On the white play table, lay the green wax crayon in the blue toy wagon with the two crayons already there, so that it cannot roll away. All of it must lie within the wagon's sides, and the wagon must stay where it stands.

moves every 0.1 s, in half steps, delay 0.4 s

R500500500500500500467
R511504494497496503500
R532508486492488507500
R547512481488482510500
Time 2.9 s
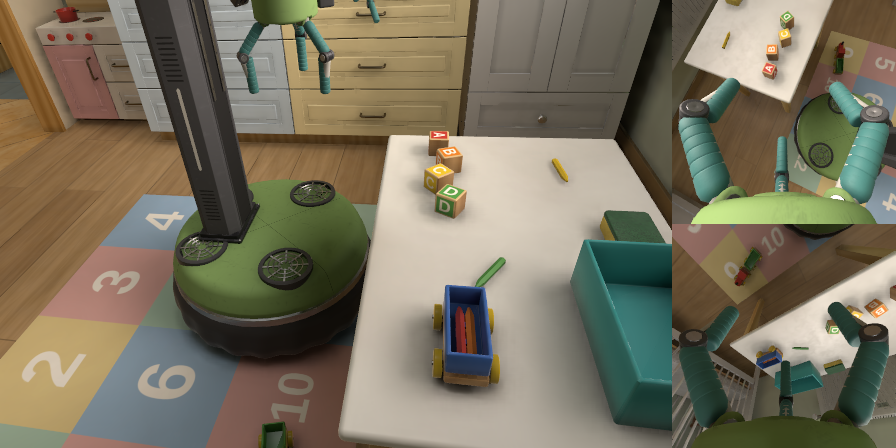C537 R481558413500600500516500599102e446451379 L518556513523564427418472449102e493502621

R550512478486480509500
R546510477486482509500e457678501
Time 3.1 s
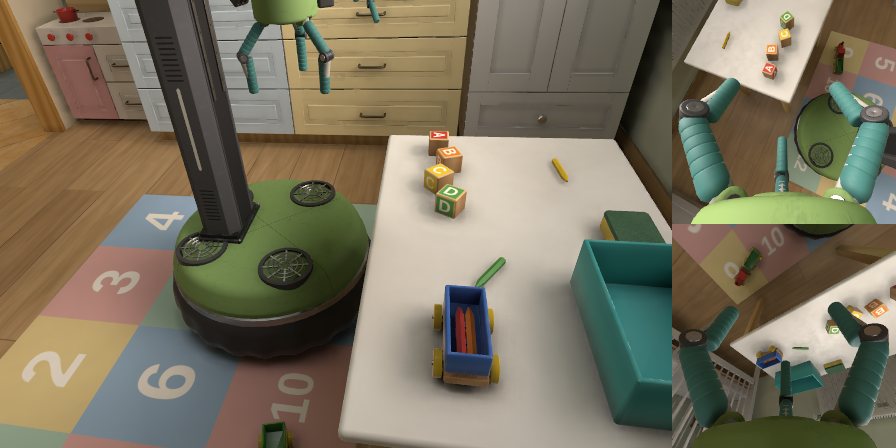C537 R481558413500600500516500599100e446451379 L518556513523564427418472449102e493502621

R542510476487482512500e468684518
R550512476485480513500e501676533
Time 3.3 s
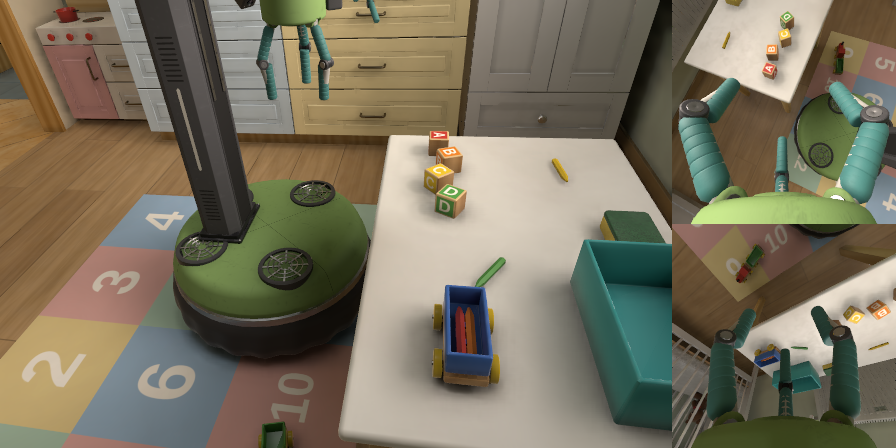C537 R485559411497600497511503599069e446455378 L518556513523564427418472449102e493502621

R570518470480472516500e548654543
R587524465476466517500
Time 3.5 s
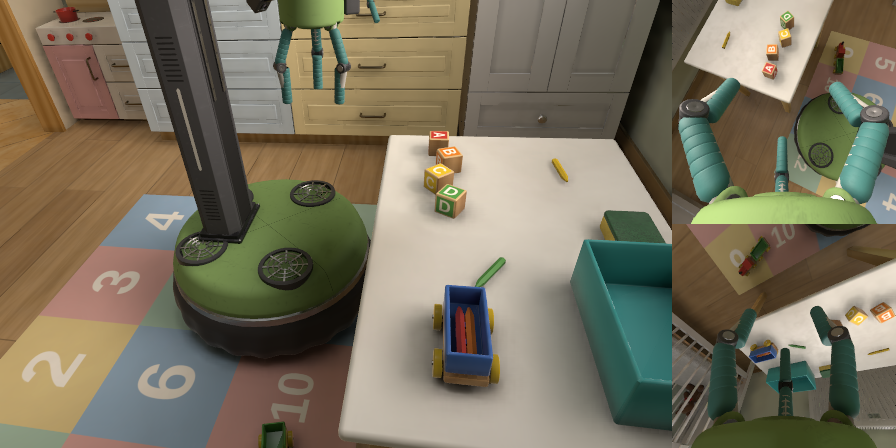C537 R490560409494600492504508600069e445466376 L518556513523564427419472449102e493502621

R602528460473460523500
R612530454468456524500e623556545
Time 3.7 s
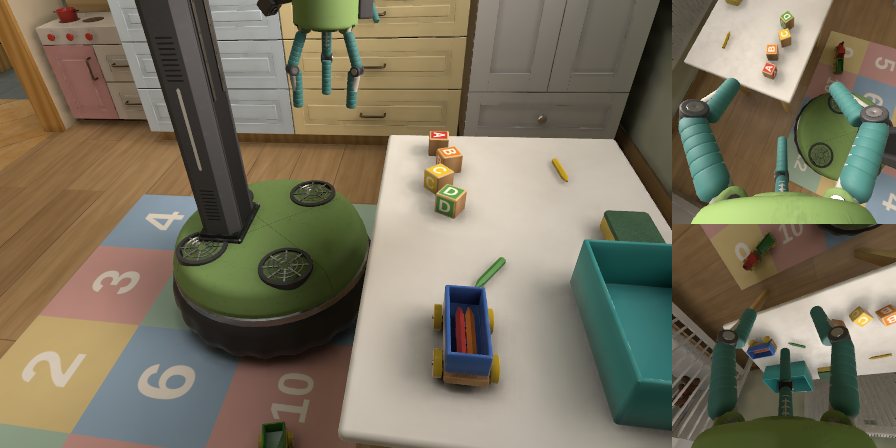C537 R493561407491599488499512599069e441484377 L518556513523564427418472449102e493502621

R619534450466452525500
R620536446466452524500
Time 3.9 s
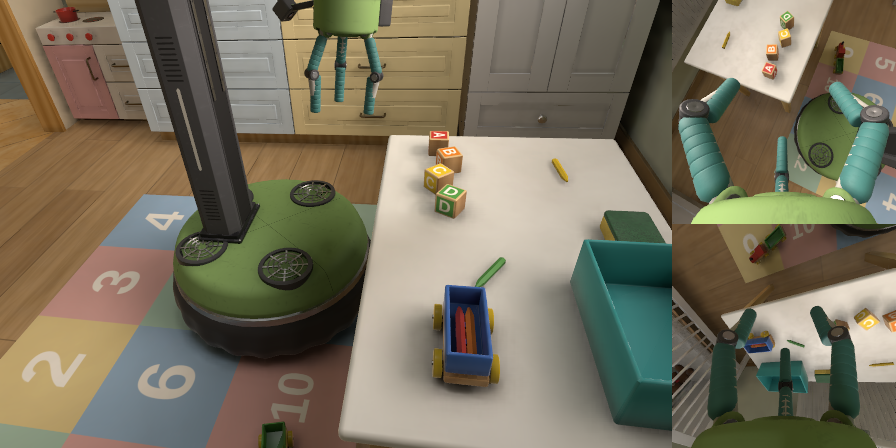C537 R500563404487597482489517598069e444498381 L518556513523564427418472449102e493502621

R620538448466450524500
R620538448466450524500
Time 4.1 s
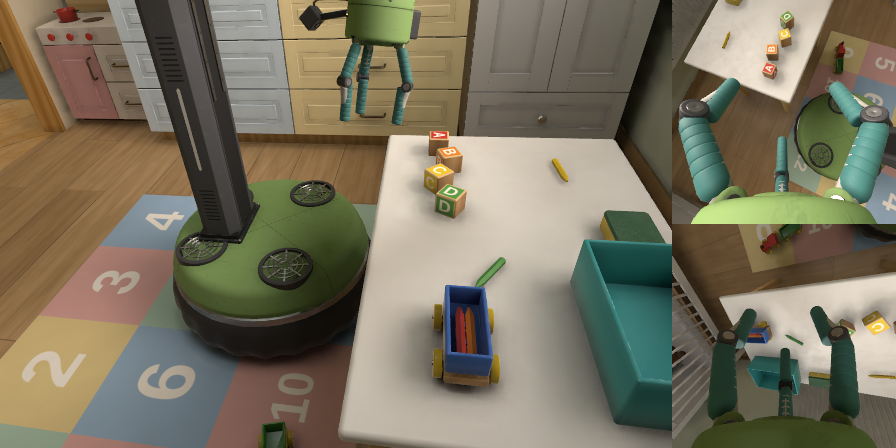C537 R509566400483594472475523594069e453508386 L518556513523564427418472449102e493502621

R613538450467452522500
R604536455469458520500
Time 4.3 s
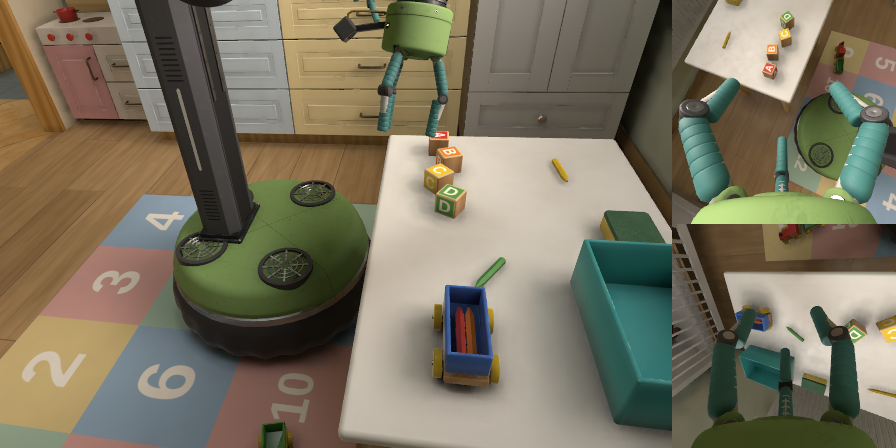C537 R520569396480589460459529586069e465512390 L518556513523564427419472449102e493502621

R586528463477468513500
R567522471486478507500
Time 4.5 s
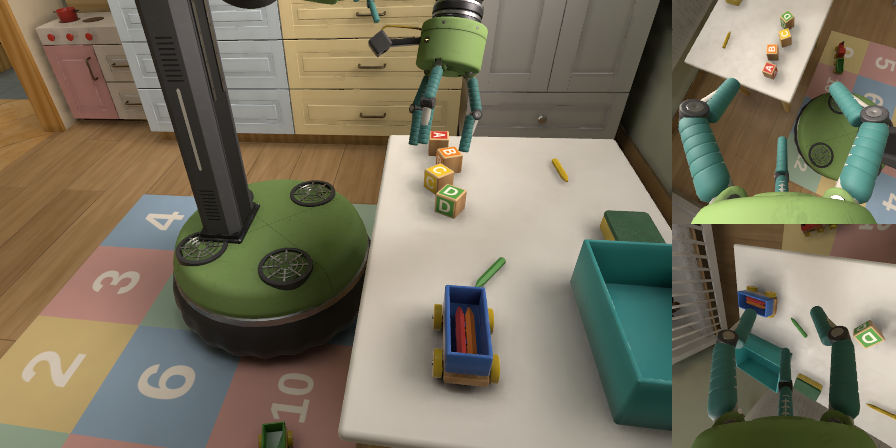C537 R531573391479583448444533576069e475514395 L518556513523564427419472449102e493502621

R541512480
hold
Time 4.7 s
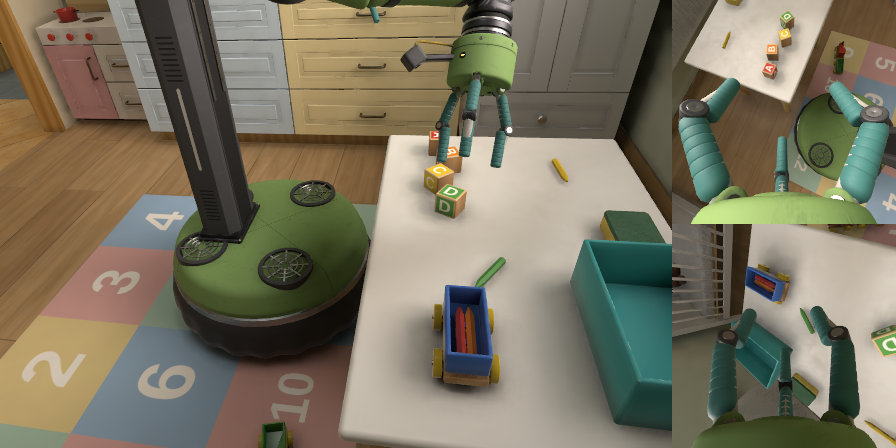C537 R541577387481576438431535563069e485515402 L518556513523564427419472449102e493502621

hold
hold
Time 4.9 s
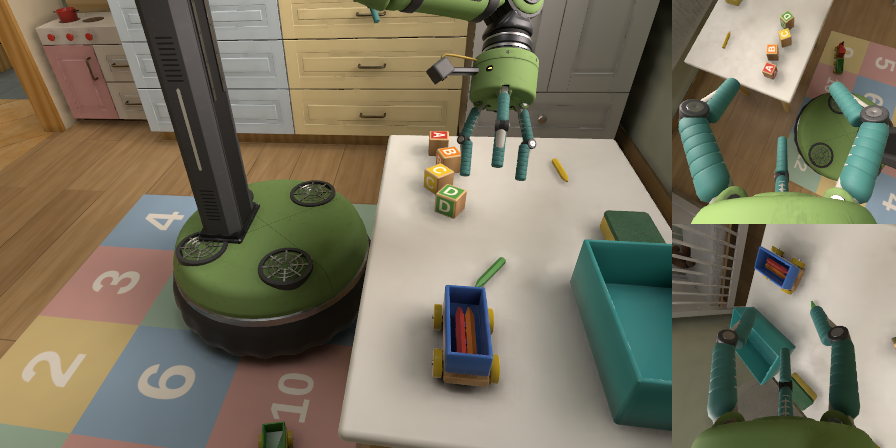C537 R548580384483571431424534555069e492516408 L518556513523564427419472449102e493502621

hold
R502500498
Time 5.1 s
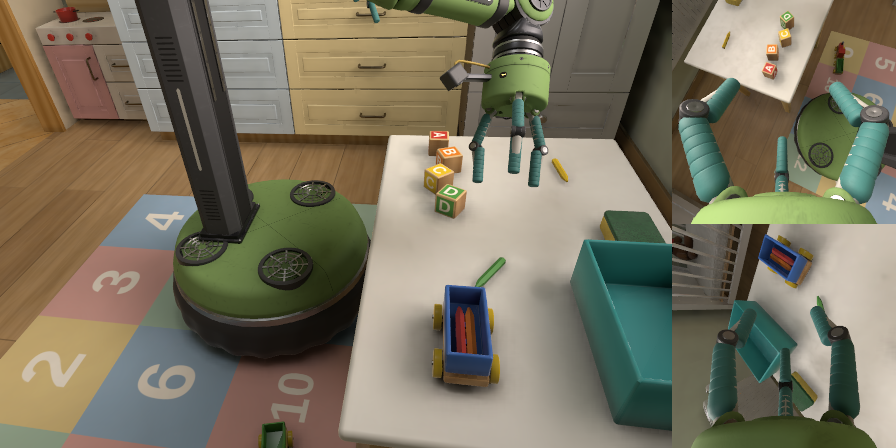C537 R552581382484570430422534552069e496515412 L518556513523564427419472449102e493502621

hold
R502502500 L500502500
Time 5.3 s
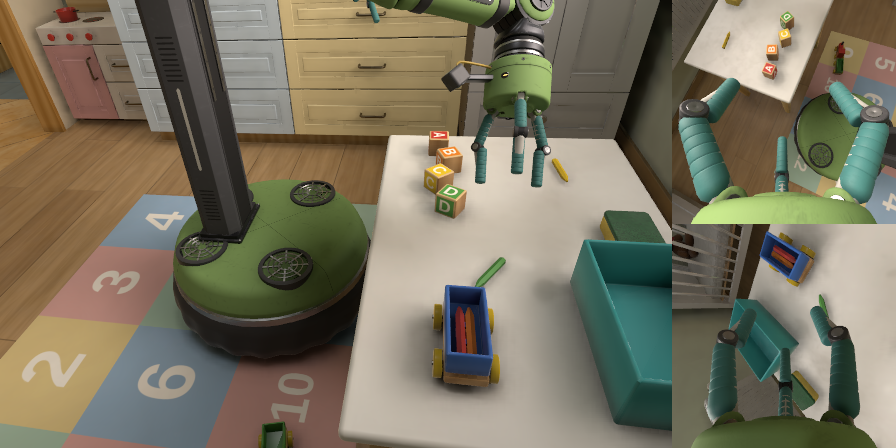C537 R552581382485570430422535552069e496515412 L518556513523564427418472449102e493502621

R500512500e500510498 L500512500e500512500
R500526500e500526498 L500526500e500528500
R500544498e500542500 L500544500e500544500
R500556498e501550504 L500556500e500552498
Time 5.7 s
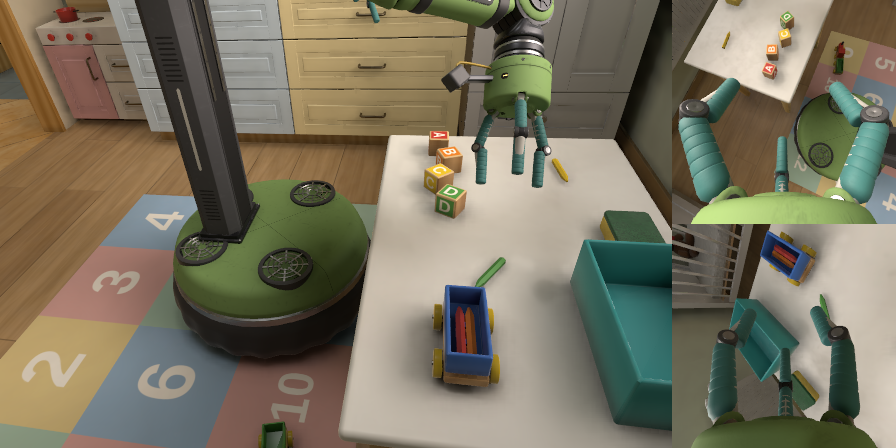C537 R552581382486570430422536551069e496515412 L518556513523564427418472449102e493502621

R500560500e503552507 L500560500e498554498
R500554502e501550504 L500554500e500550498
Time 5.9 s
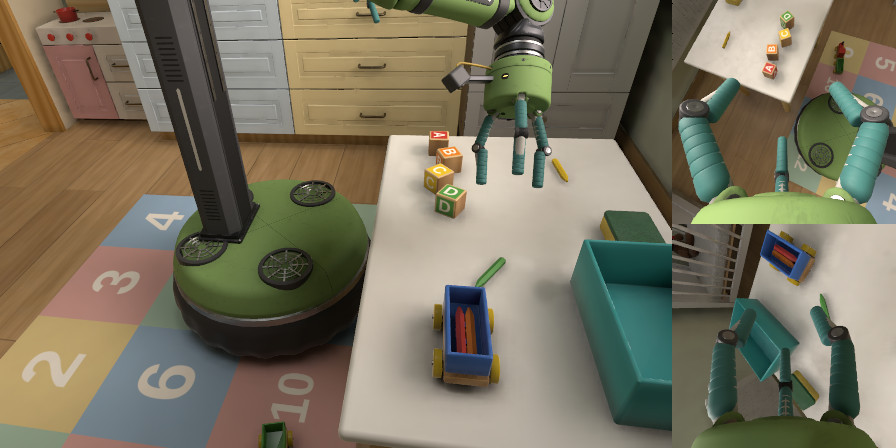C537 R552581382486570430422536551069e496515412 L518556513523564427418472449102e493502621

R500548502e500548500 L500546500e500548500
R500546500e500548500 L500546500e500548500
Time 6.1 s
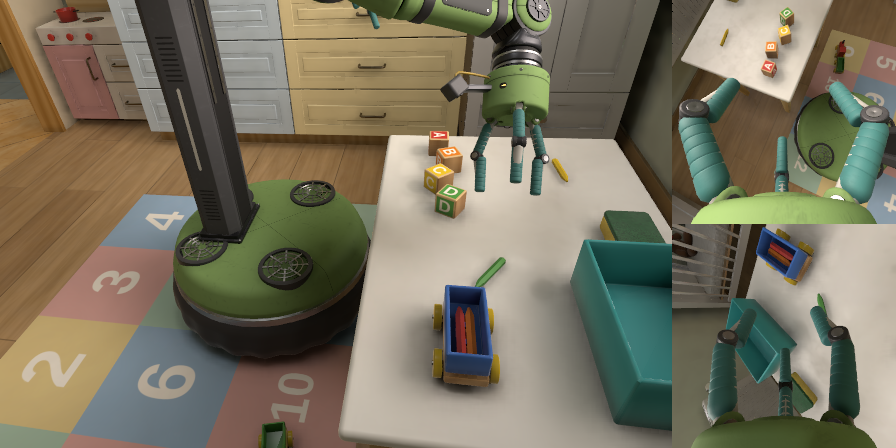C537 R552585382486570430422536551069e496519412 L518560513523564427418472449102e492506621

R500548498e500548500 L500546500e500548500
R500548500e500548500 L500548500e500548500
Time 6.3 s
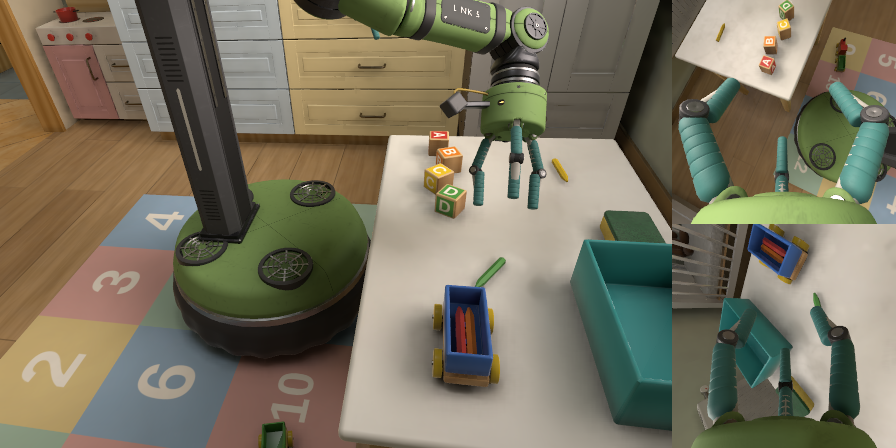C537 R552591382486570430422536551069e496524413 L518566513523564427418472449102e492511621

R500548500e500548500 L500548500e500548500
R500540500e499544496 L500542500e502544500
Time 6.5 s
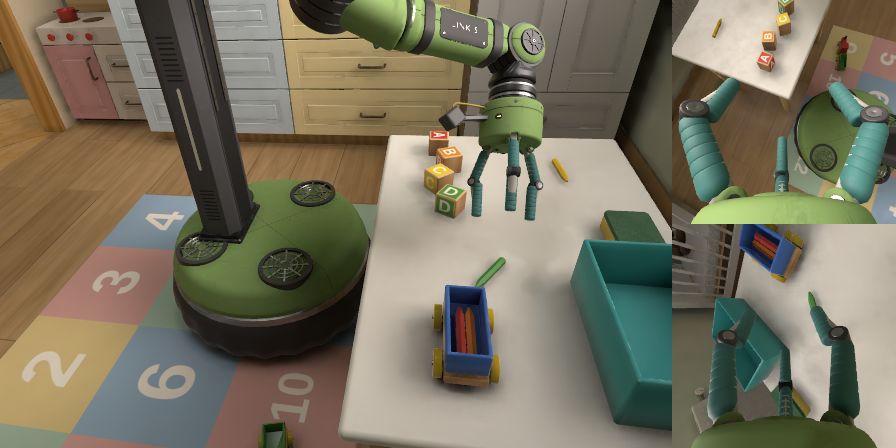C537 R552595382486570430422536551069e496529413 L518571513523564427418472450102e492516621

R500528500e498536491 L500528500e502536502
hold
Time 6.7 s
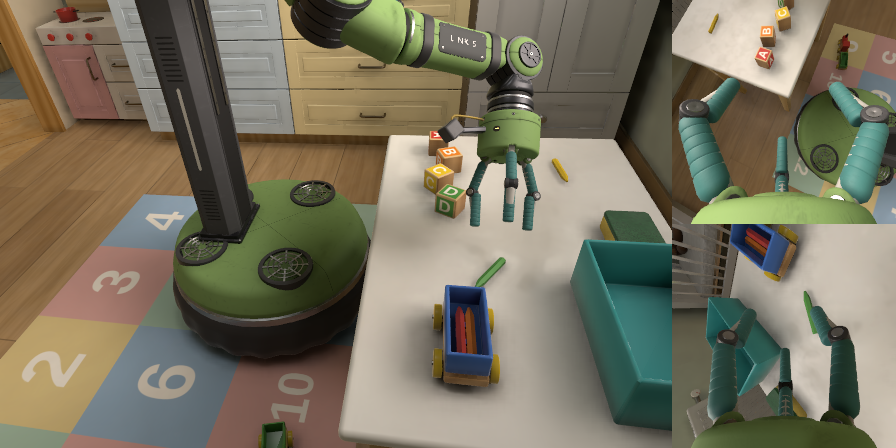C537 R552600382486570430422536551069e496533413 L518575513523564427418472449102e492520621

hold
L500500500
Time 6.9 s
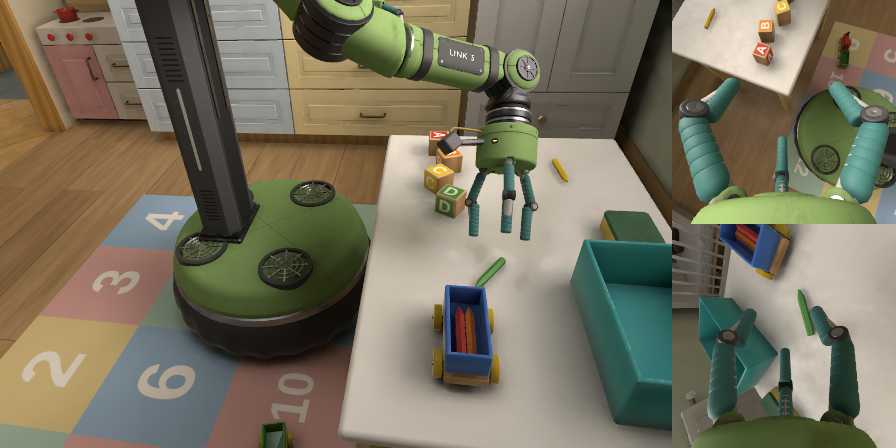C537 R552605382486570430422536551069e496538413 L518580513523564427418472449102e492525621

hold
hold
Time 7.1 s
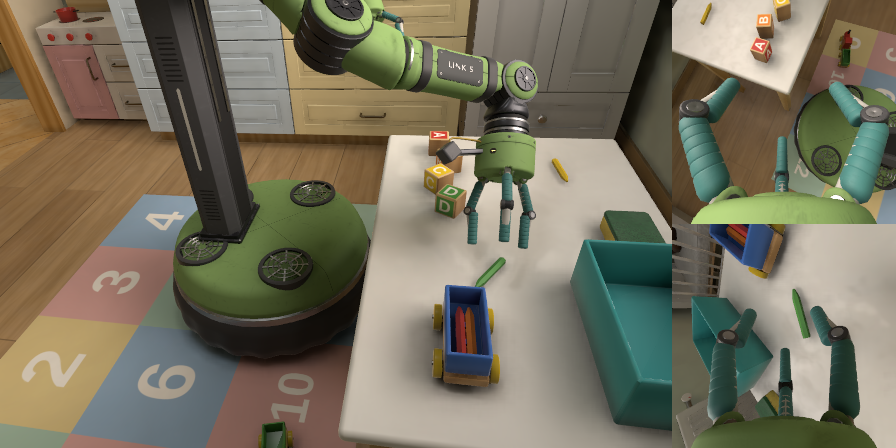C537 R552608382486570430422536551069e496541412 L518583513523564427418472449102e493528621

hold
R497516497498500500460
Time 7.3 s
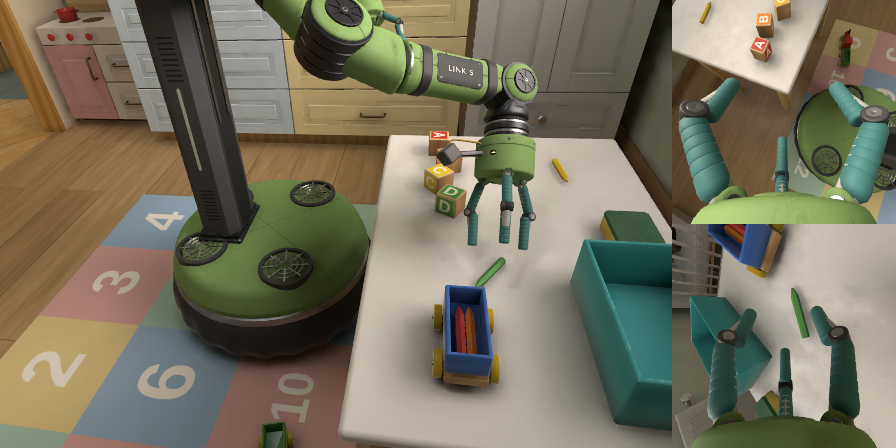C537 R552608382486570430422536551069e496542412 L518583513523564427418472449102e493529621

R495532495498498500500
R495540497
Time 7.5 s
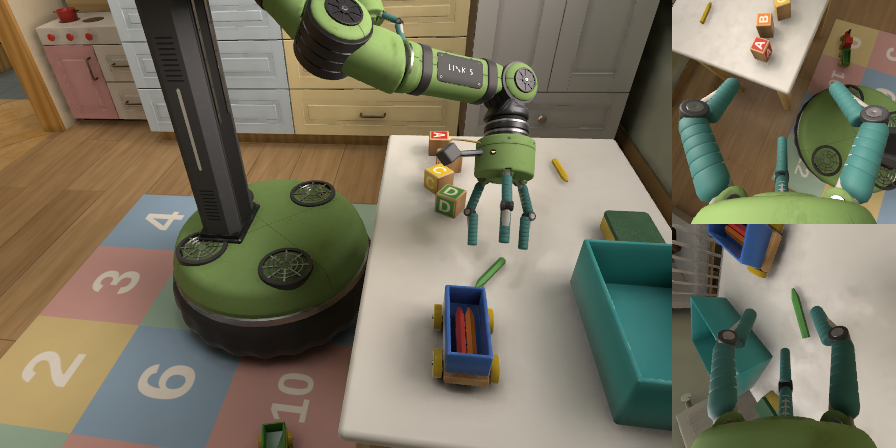C537 R552608382486570430422536551069e496542412 L518583513523564427418472449102e493529621

R496536499
R492524509
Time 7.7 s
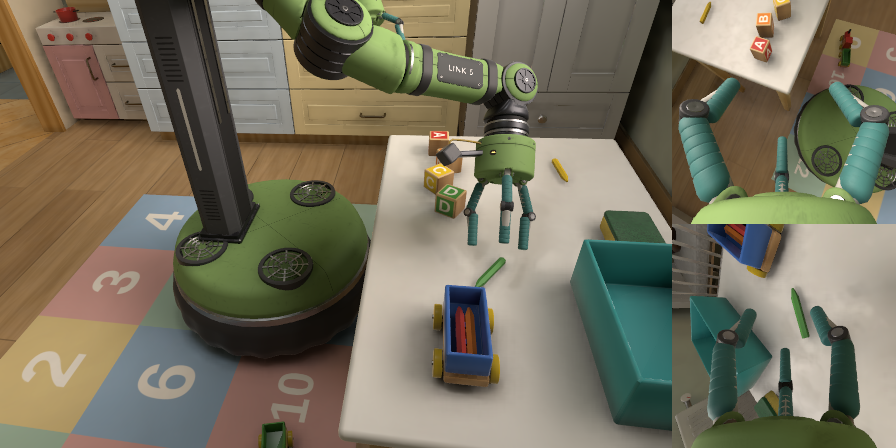C537 R552608382486570430422536551069e496542412 L518583513523564427418472449102e493529621

R485514515
R479506522
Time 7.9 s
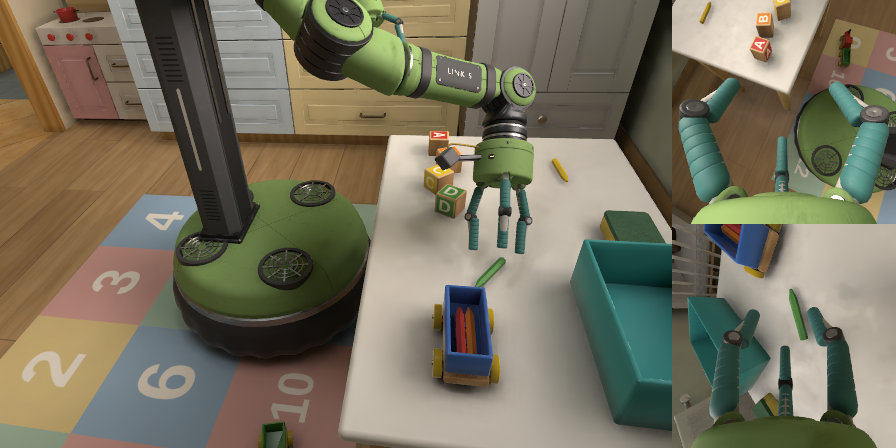C537 R552611381486569429422536551053e496543413 L518583513523564427418472449102e492529621

R479502522
R482502519
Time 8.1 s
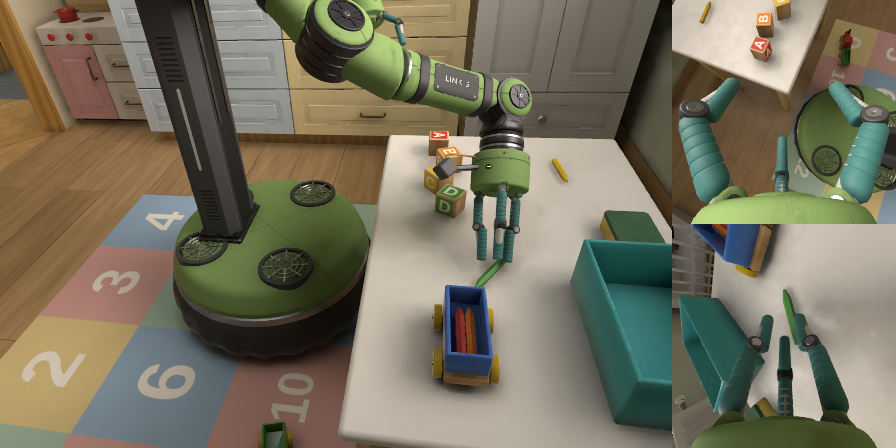C537 R551614381486569429422536550029e497544415 L518583512523564427418472449102e492529621

R486504516
R489504512
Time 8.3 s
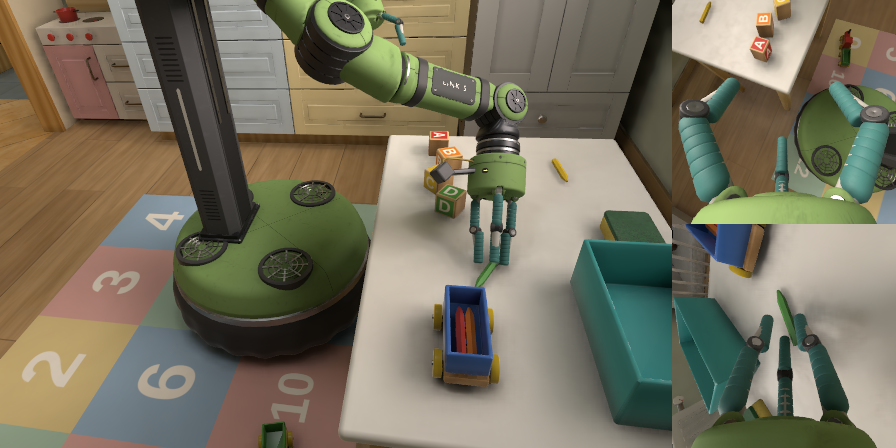C537 R550616383486569429422536550029e496545415 L518583513523564427418472449102e492529621

R492504509
hold
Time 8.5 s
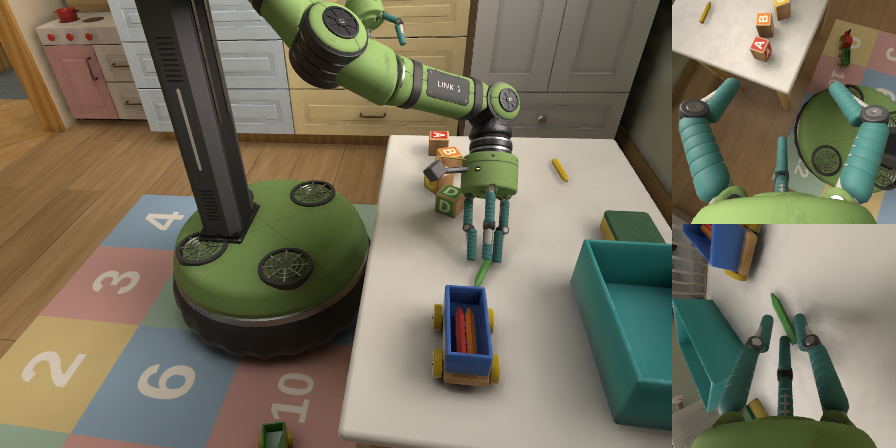C537 R548616385487569429421536550029e494546414 L518583512523564427418472449102e492529621

hold
hold
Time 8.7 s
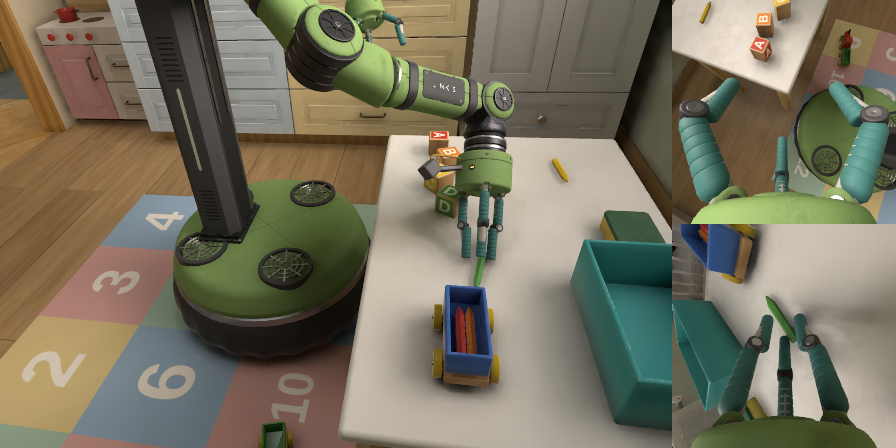C537 R547616386487569429421536550029e493547413 L518583513523564427418472449102e493529621

R500506502502496500495
R500508502502494500500
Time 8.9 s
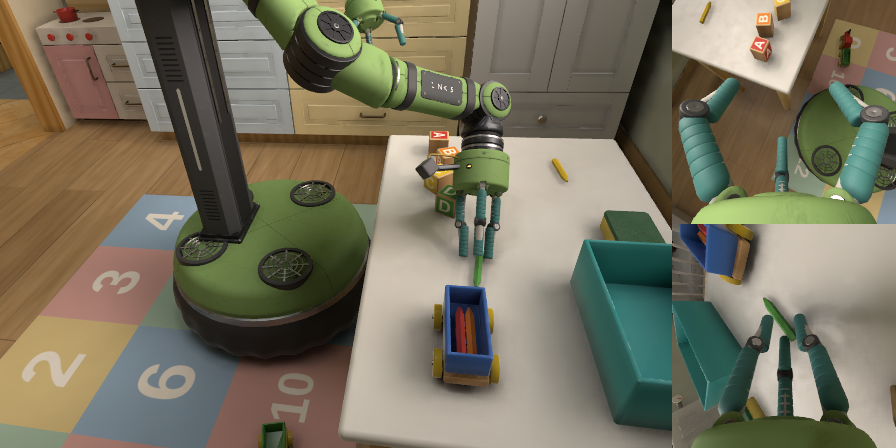C537 R546616387487569429422537550029e492547413 L518583513523564427418472449102e493529621

R500508500500494500500
hold
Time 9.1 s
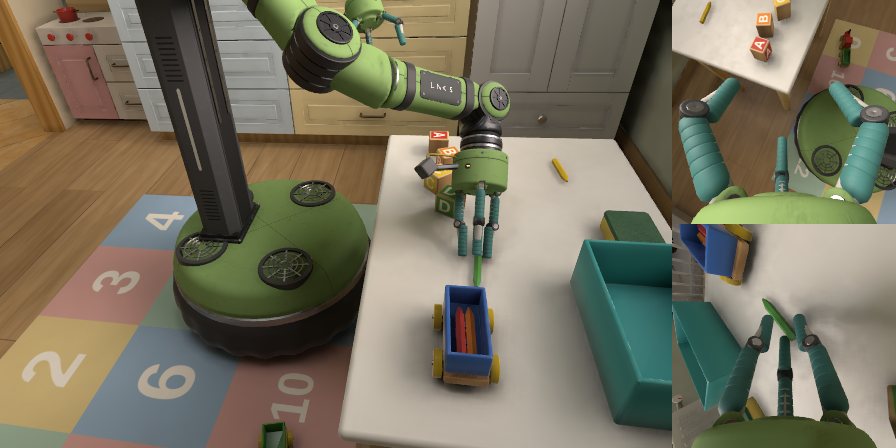C537 R546616387487569429422537550029e492547413 L518583513523564427418472449102e492529621

hold
hold
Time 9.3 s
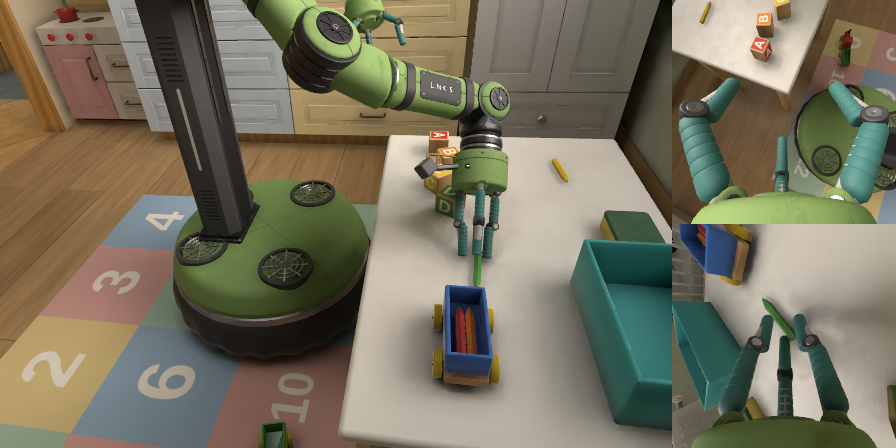C537 R546616387487569429421536550026e492547413 L518583513523564427418472449102e492529621

hold
R500506498502496500490
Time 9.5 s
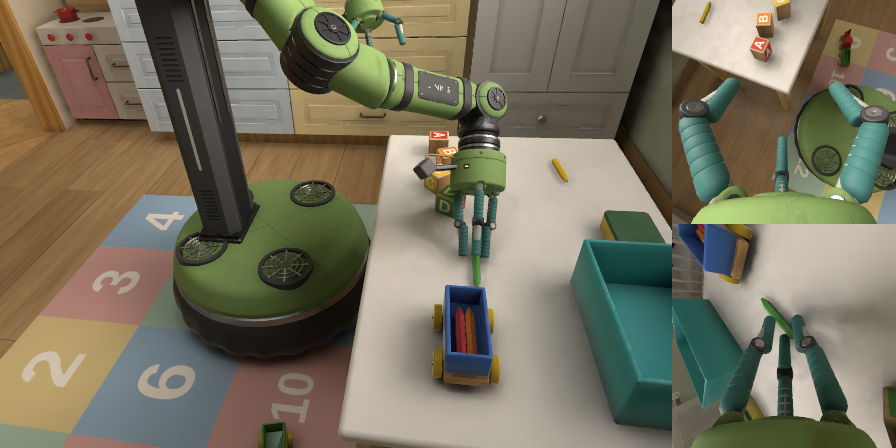C537 R546616388488569429420536548024e491547412 L518583513523564427418472449102e492529621

R500508498502492500490
R500506498500494500492
hold
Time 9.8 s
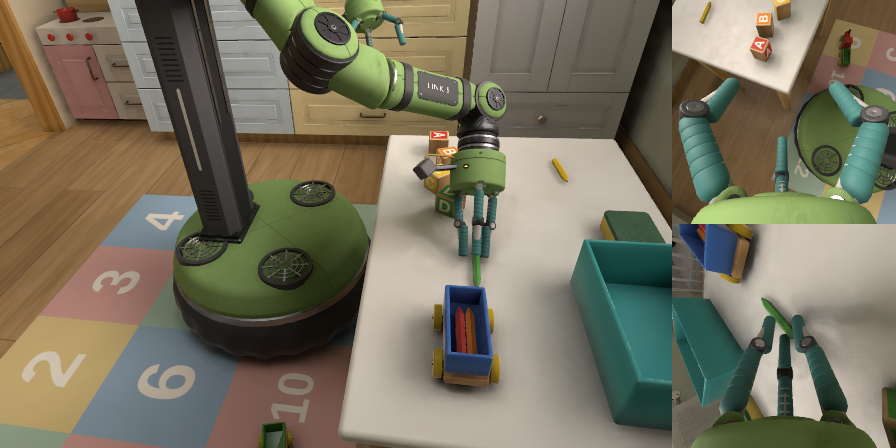C537 R546616388488569428420536548024e491547412 L518583513523564427418472449102e492529621

hold
hold
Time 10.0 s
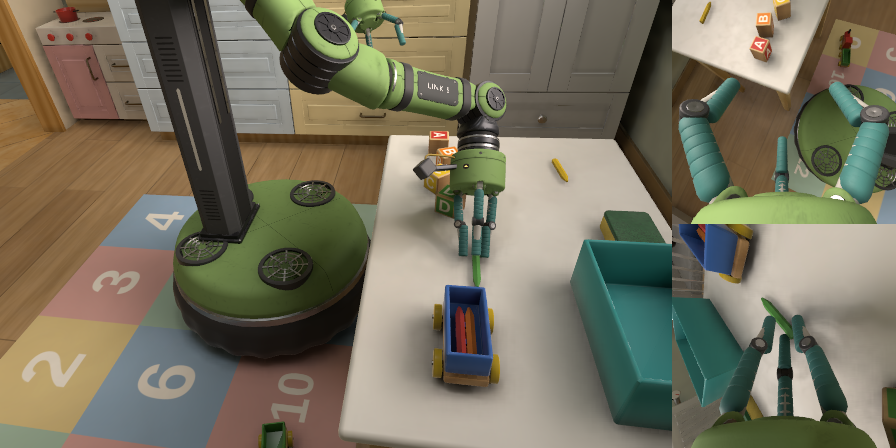C537 R546617388489569429420536547020e491547412 L518583513523564427418472449102e492529621

hold
R499486496
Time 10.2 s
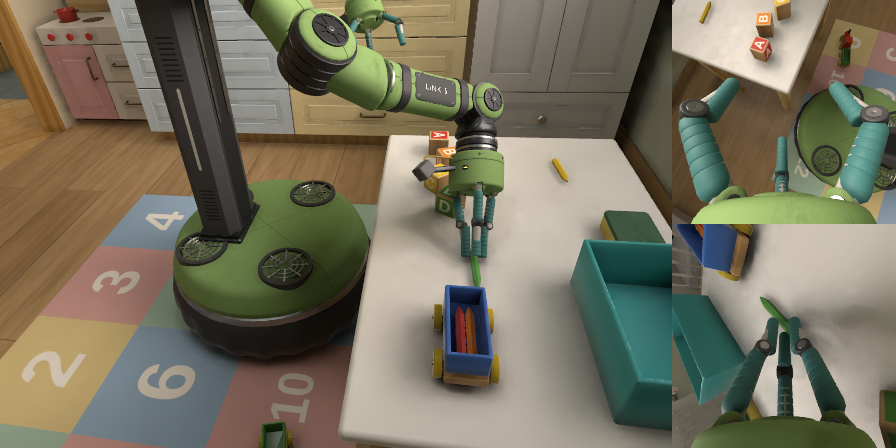C537 R546617388491569428418536545015e490547411 L518583513523564427418472449102e492529621

R497462493
R497426487502500498500
R496400481504500499500
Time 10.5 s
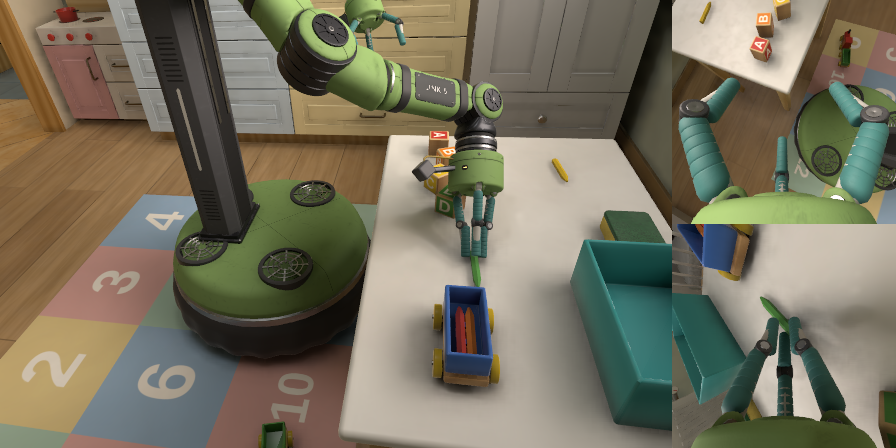C537 R546617388491569428419536545015e490547411 L518583513523564427418472449102e492529621

R488386461504502499500
R481388437506504499500
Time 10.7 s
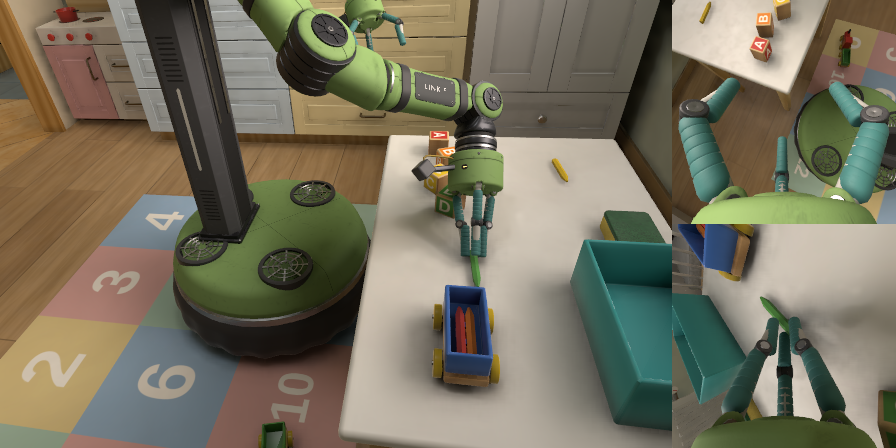C537 R545616387491569428418536545015e490547411 L518583513523564427418472449102e493529621

R471416406510504500500
R463452384516504499500
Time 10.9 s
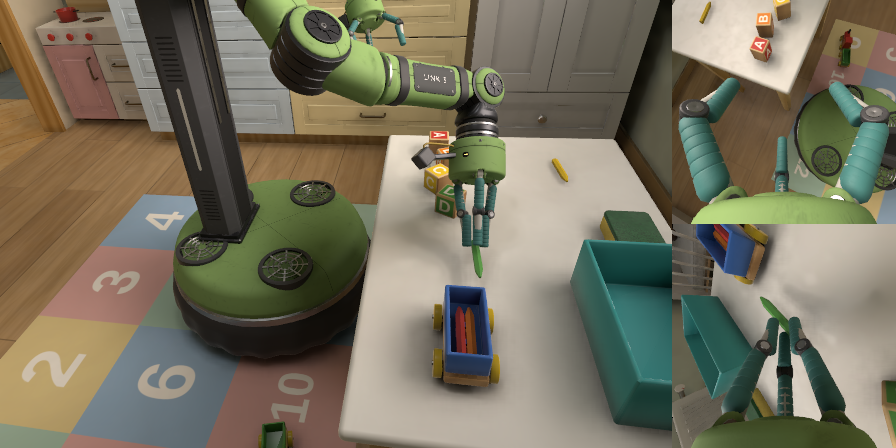C537 R545608386491570429419536545015e489545407 L518583512523564427418472449102e493529621

R462490381527504498500
R466512392534502493500
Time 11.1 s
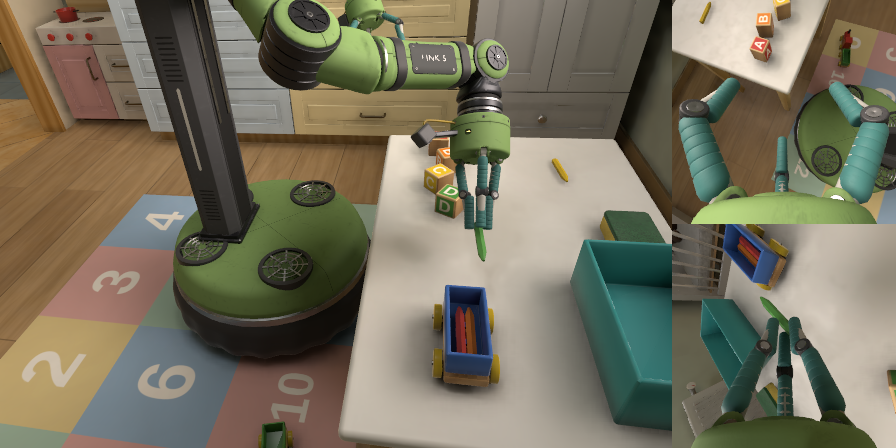C537 R544598383491571430419536546015e486541401 L518583513523564427418472450102e493529621

R475526417530502494500
R482532439519500496500
